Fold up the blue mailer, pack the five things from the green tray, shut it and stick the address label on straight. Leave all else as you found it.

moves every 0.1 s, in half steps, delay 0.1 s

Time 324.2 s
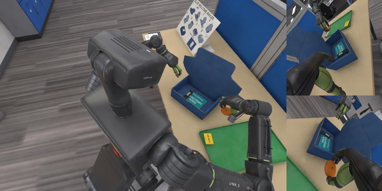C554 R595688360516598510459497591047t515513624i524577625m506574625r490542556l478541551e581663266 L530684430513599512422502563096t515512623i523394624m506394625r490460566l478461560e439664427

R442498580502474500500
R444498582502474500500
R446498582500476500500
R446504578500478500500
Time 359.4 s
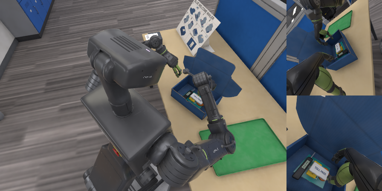C554 R573691391500600499576501566045t515517624i524577625m507576625r490540566l479540559e568671304 L529685430513598511422503563096t515512623i523394624m506394625r490460566l478461560e437664426

B466502500
B466502500
Rl500499500 B476502500
hold
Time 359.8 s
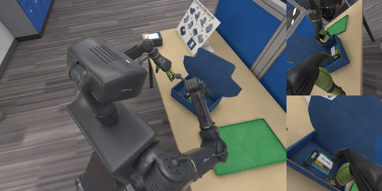C554 R560690381501600500575499566045t515517624i524577625m507576625r490540566l479539559e557671296 L516683420514598512422503563096t515512623i523394624m506394625r490460566l478461560e426664418

hold
hold
hold
hold
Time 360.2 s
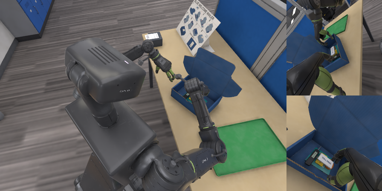C554 R563692383500600499576501565045t515517624i524577625m507576625r490540566l479539559e557671297 L519685422513599511422503563096t515512623i523394624m506394625r490460566l478461560e427664418

hold
hold
hold
hold
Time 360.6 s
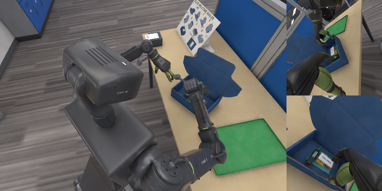C554 R562691382500600500576500566045t515517624i524577625m507576625r490540566l479539559e557671296 L517684421513598512422503563096t515512623i523394624m506394625r490460566l478461560e427664418

hold
hold
hold
hold
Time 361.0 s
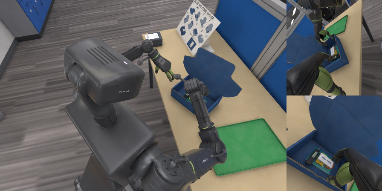C554 R562691382500600500576500566045t515517624i524577625m507576625r490540566l479539559e557671296 L518684421513598512422503563096t515512623i523394624m506394625r490460566l478461560e427664418

hold
hold
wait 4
R500492496502498498500t500501500i500499500m500498500
R504466497509490493500t501503500
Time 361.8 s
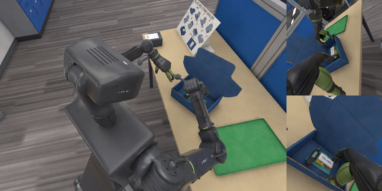C554 R562690382501600500575500566044t515517624i524576625m507576625r490540566l479539559e558671296 L518684421513598512422503563096t515512623i523394624m506394625r490460566l478461560e427664418

R511436495518482486500t501508499i500496499m500496499r500500498l500501499
R513422495522478483500t500502500i500499500m500499500r500500499l500501500
R515422496522478483500t500506499i500496500m500496499r500500499l500500499
R515422496524478483500t500501500i500500501m500499500r500500501l500500501
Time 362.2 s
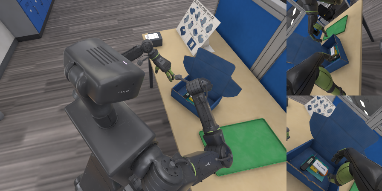C554 R565675383512598516563481575037t515522624i524574625m507573625r490540565l478539559e562668291 L518684421513598512422503563096t515512623i523394624m506394625r490460566l478461560e427664418

R514422498524478483500t500507499i500497499m500497499r500500499l501500499
R514422500522476483500t500498501i500499500m500501501r500500501l501500501
R516420504520480484500e522474481
R520416515518502486500e514466516
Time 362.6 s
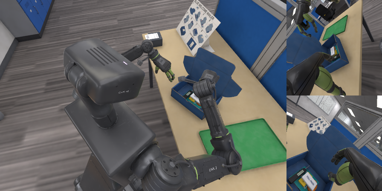C554 R569658384520592534547460579034t515523624i524572625m507572625r490540566l479539559e567664285 L518684421513598512422503563096t515512623i523394624m506394625r490460566l478461560e427664418

R521412527513522490500t500498500e503460555 L506498497t500489502i500508501m500506500
R520408535511532493500e497452578 L539504495502508500500t500483502i500515501m500512500
R524410539509534493500e492444582 L576508491502514502500t500484501i500514501m500512500
R531424542505530495500 L594508489502518502500t500489500i500511500m500512500
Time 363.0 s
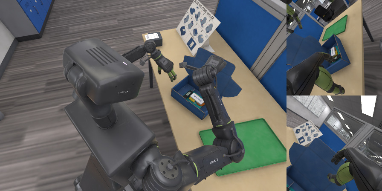C554 R575638392533587536558451565036t515521624i524572625m507572626r490540566l479539560e567653300 L526686420513598511426502567076t515498625i523408625m506404625r490460566l478461560e436664418

R541442545500526500500 L594510487502518502500t500490500i500512500m500512500
R556476551491516511500 L578522487502514502500t500486500i500511500m500512500
R562506554484506518500 L558532491504510500500i500511500m500512500
R540512535488500515500 L531524494502506498500t500497500i500505500m500510500
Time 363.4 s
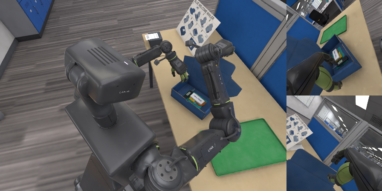C554 R586633403531592526569460560036t515521624i524572625m507572626r490540566l479539560e563642313 L544691419512599511434500575048t515483625i523421626m506419625r490460566l478461560e455662414

R513504510 Lt500498500i500505500m500505500
Li500502500l501500499
Lt501487498i500507499m500505499r500500498l501500498
Lt501496499i500503499m500503499r499500500l500500499
